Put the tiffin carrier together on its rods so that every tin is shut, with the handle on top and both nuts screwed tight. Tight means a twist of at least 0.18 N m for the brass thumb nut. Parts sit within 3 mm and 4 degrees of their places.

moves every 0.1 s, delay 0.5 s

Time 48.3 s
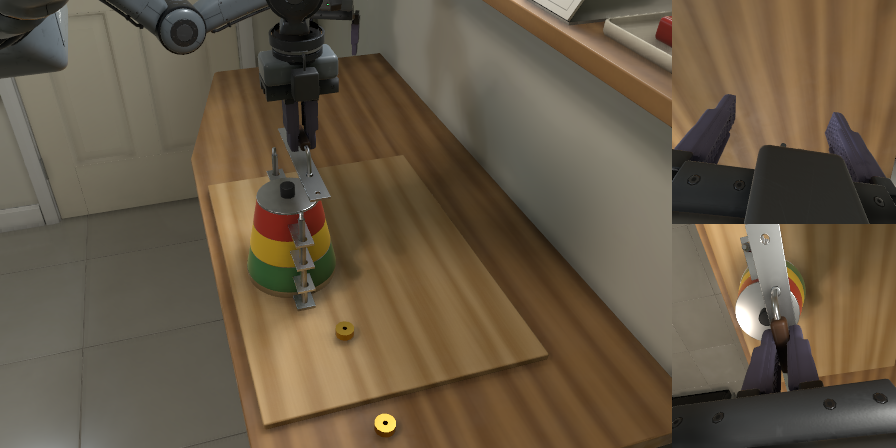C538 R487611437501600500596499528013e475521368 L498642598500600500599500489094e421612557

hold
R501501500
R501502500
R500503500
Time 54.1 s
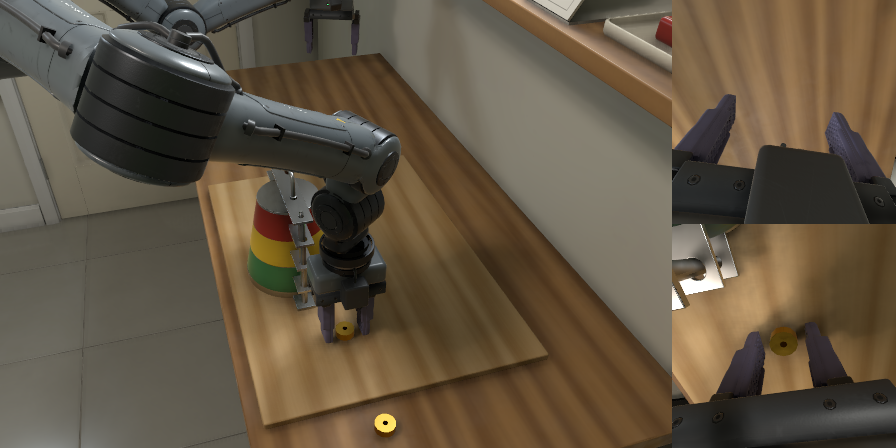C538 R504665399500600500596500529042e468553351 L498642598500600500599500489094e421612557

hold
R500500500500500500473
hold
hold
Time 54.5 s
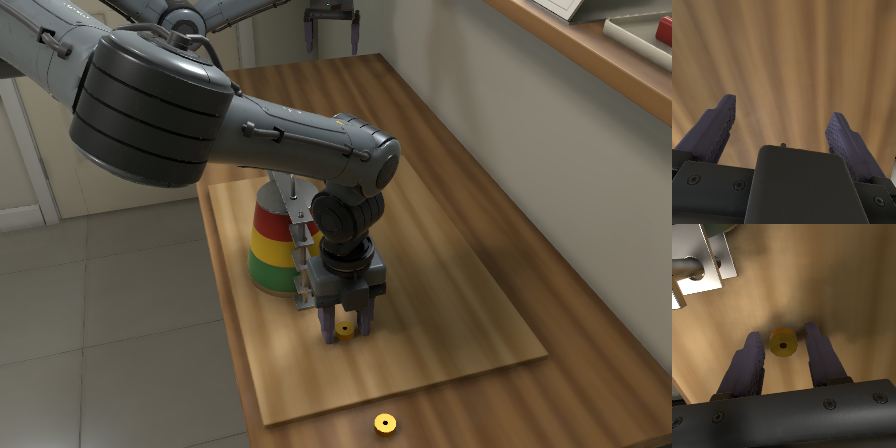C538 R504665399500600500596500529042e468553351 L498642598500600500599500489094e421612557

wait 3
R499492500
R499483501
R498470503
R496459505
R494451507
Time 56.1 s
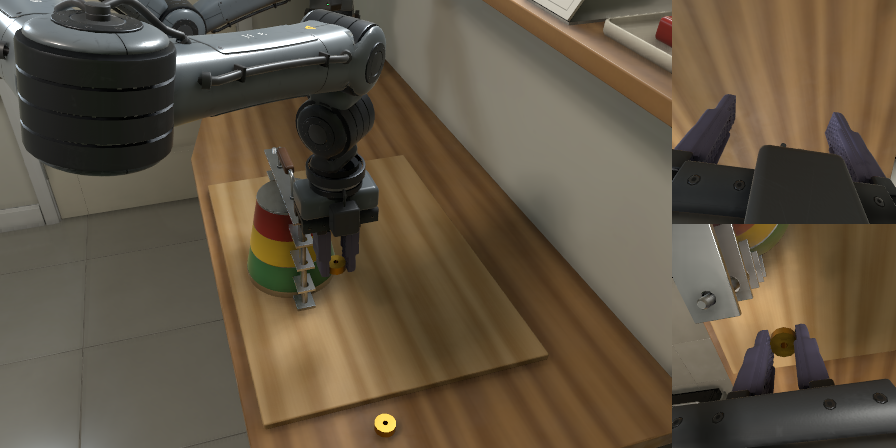C538 R500634404500600501596499529024e461546345 L498642598500600500599500489094e421611557

R489513512
R495512507
hold
R500500500
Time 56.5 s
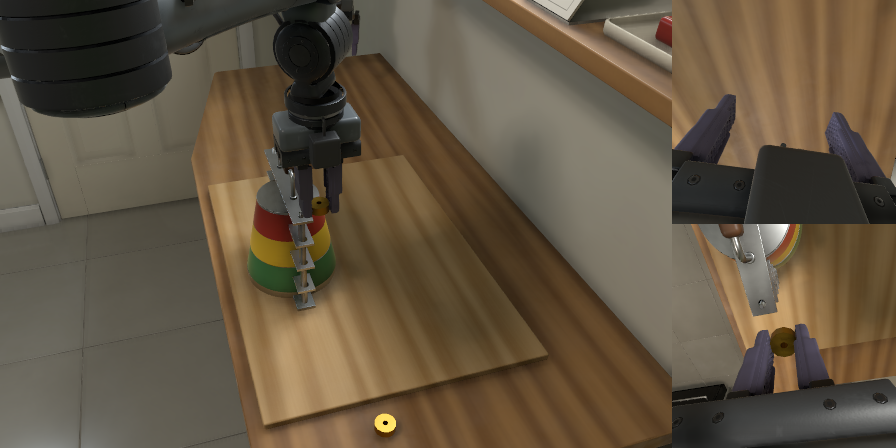C538 R494617410501600500596499528024e461536347 L498642598500600500599500489094e421612557

hold
hold
R500500500
R500501500
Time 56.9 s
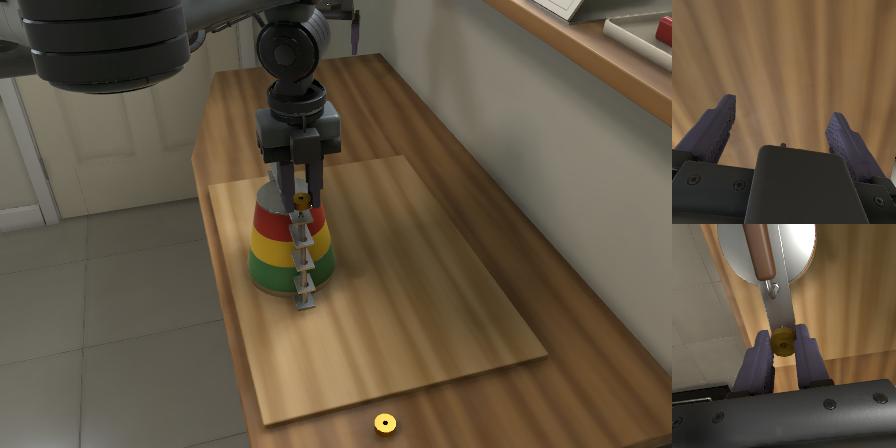C538 R489620415500600500596500528024e464534350 L498642598500600500599500489094e421612557

R500503500
R500504500
R500505500
R500505500
R500503500
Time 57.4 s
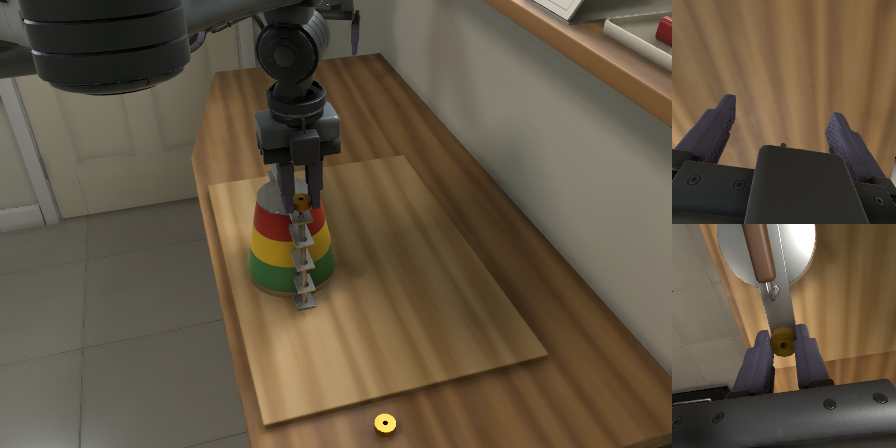C538 R489621415500600500596500528024e464534349 L498642598500600500599500489094e421612557

hold
hold
R500501500500523500500
R500501500500545500500
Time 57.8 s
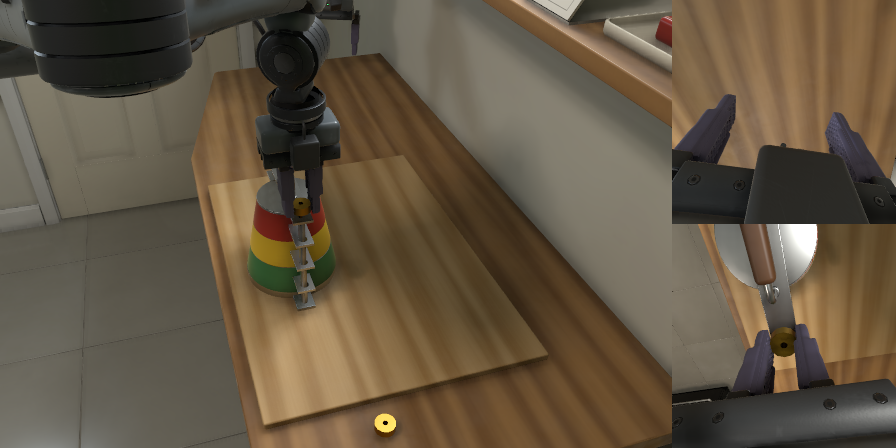C538 R489623415500600500596500528024e464535350 L498642598500600500599500489094e421612557

R500501500500553500500e500501499
R500501500500554500500
R500501500500554500500
R500501500500553500500e500500500
R500501500500553500500
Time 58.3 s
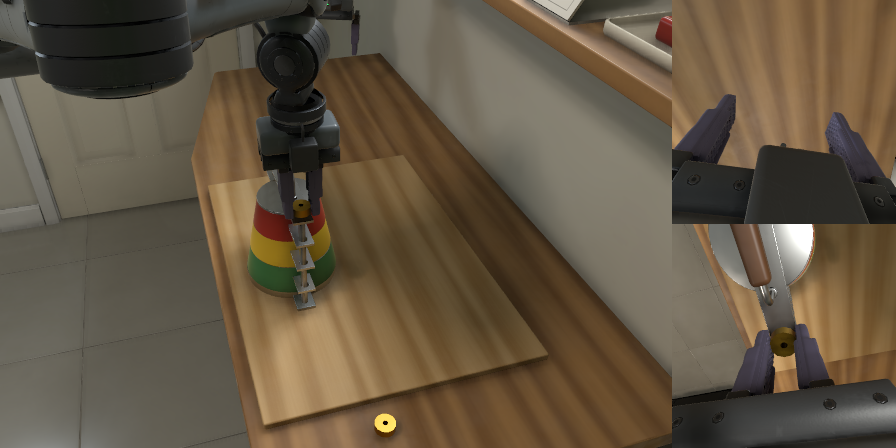C538 R489623415500600500599500514024e464535350 L498642598500600500599500489094e421612557

R500501501500553500500
R500501501500554500500e500500499
R500501501500554500500
R500501500500553500500
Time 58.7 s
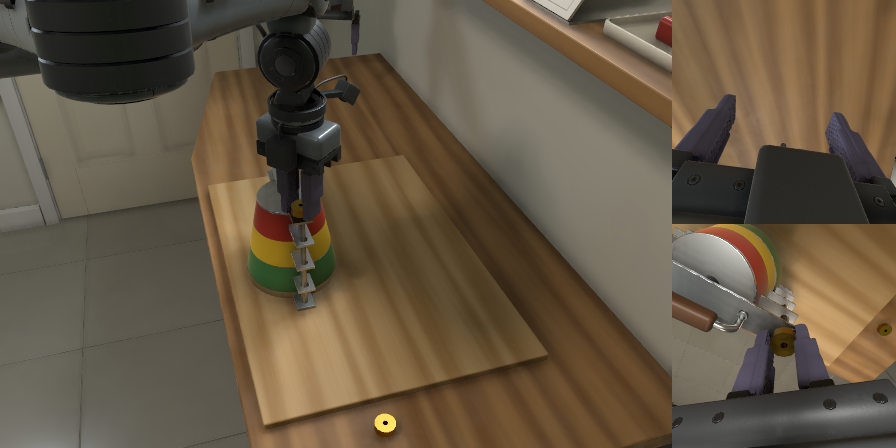C538 R489623415500600500578500438024e464536350 L498642598500600500599500489094e421612557

R500501500500553500500
R500501501500554500500e500499500
R500501501500554500500
R500501501500553500500
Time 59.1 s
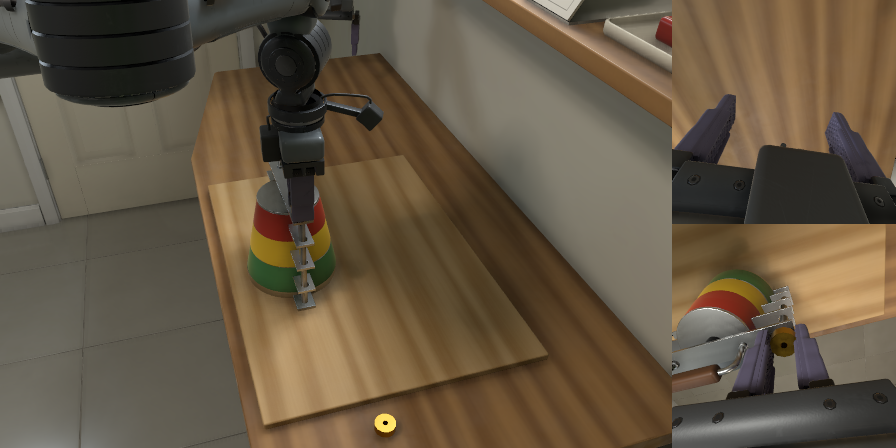C538 R489623415500600500508500400024e464536350 L498642598500600500599500489094e421612557

R500501501500553500500
R500501501500553500500e501498502
R500501501500554500500
R500501501500554500500
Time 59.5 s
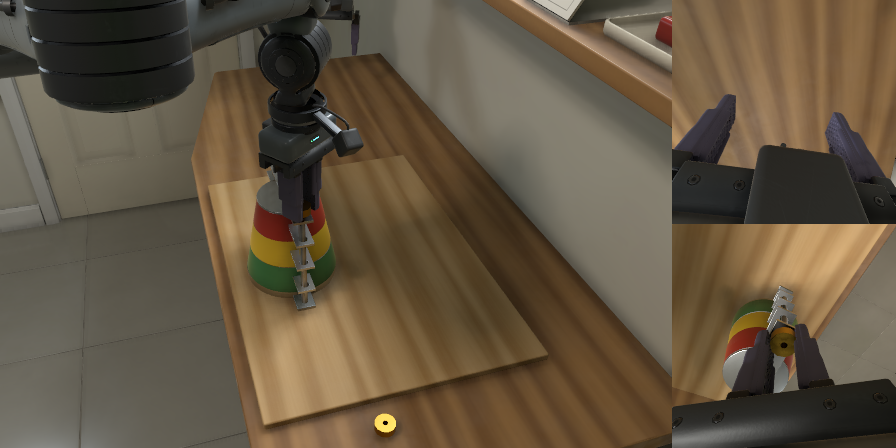C538 R489623415500600500433500426024e464537349 L498642598500600500599500489094e421612557

R500501501500553500500
R500501501500553500500e500499499
R500501501500554500500
R500501501500553500500
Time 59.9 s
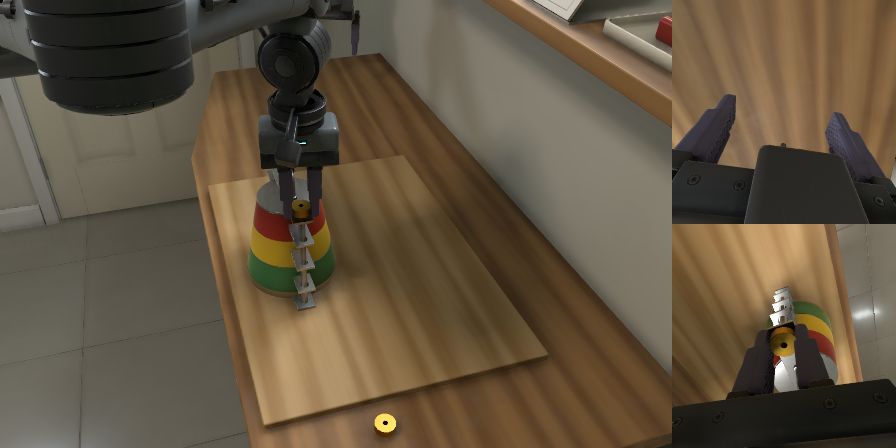C538 R489623415500600500400500499024e464537349 L498642598500600500599500489094e421612557

R500501500500549500514
R500501500500531500508
R500501501500511500500
hold
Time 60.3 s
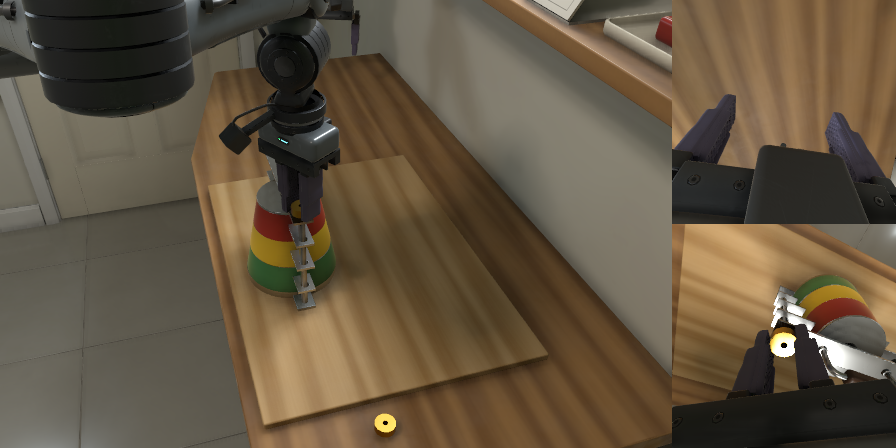C538 R489623415500600500431500572024e464538349 L498642598500600500599500489094e421612557

hold
hold
hold
hold
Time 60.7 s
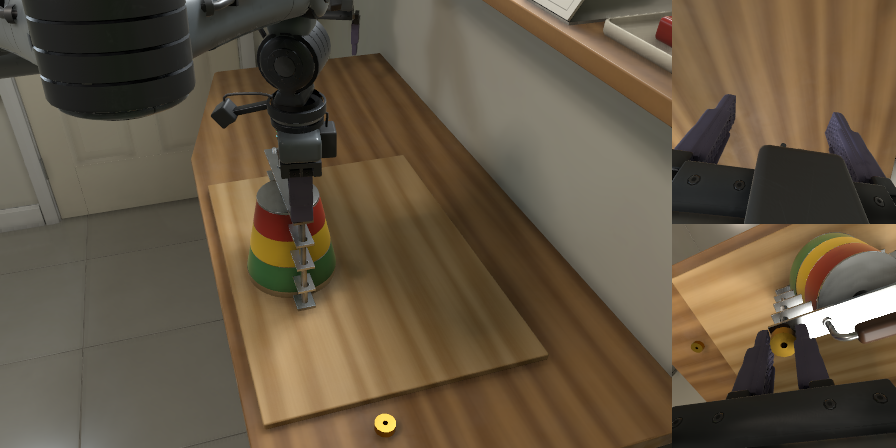C538 R489623415500600500491500600024e464539349 L498642598500600500599500489094e421612557

R500500500500477500500e500497501
R500500500500453500500
R500500500500445500500
R500500500500445500500e500499500
R500500499500445500500
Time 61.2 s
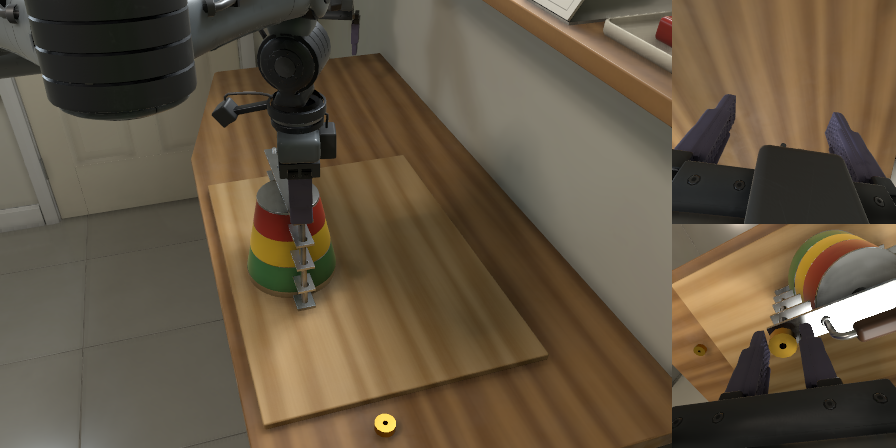C538 R489623415500600500492500600032e464539349 L498642598500600500599500489094e421612557

R500500500500445500500e500496501
R500500500500445500500
R500499500500445500500
R500500500500445500500
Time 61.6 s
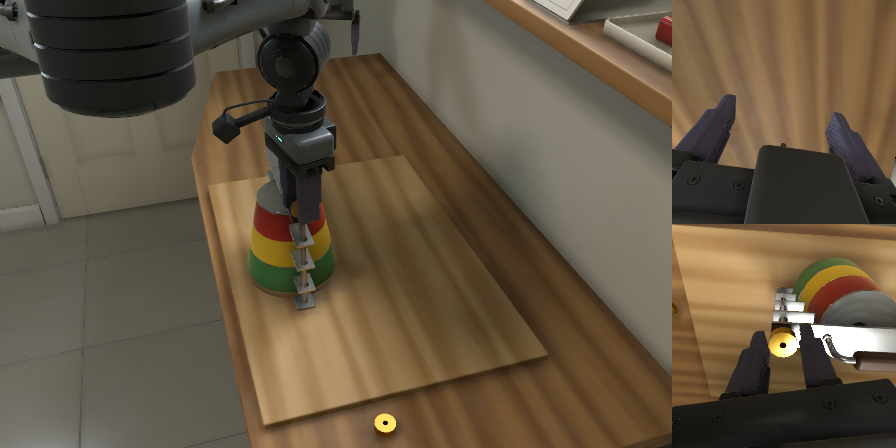C538 R489623415500600500440500580032e464538349 L498642598500600500599500489094e421612557

R500500500500445500500e501498502
R500500499500445500500
R500500499500445500500
R500500500500445500500e501498502
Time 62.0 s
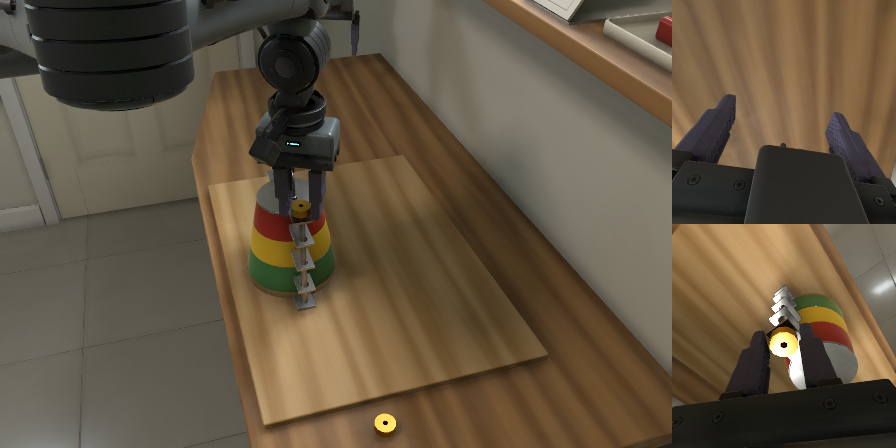C538 R489623415500600500400500509032e464537349 L498642598500600500599500489094e421612557

R500500500500445500500
R500500500500445499500
R499501500500445500500e500498500
R500500500500445500500
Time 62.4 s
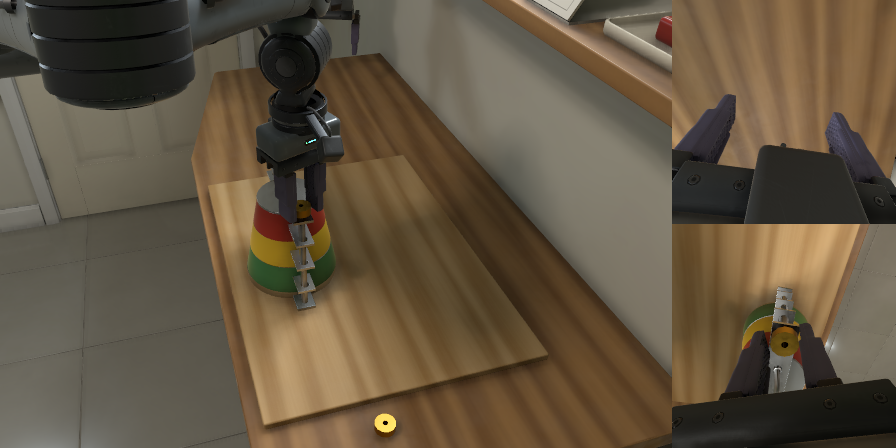C538 R489623415500600500428500431032e464537349 L498642598500600500599500489094e421612557

R501499500500445500500
R500500500500445500500e500498501
R500501500500445500500
R500500500500445500500
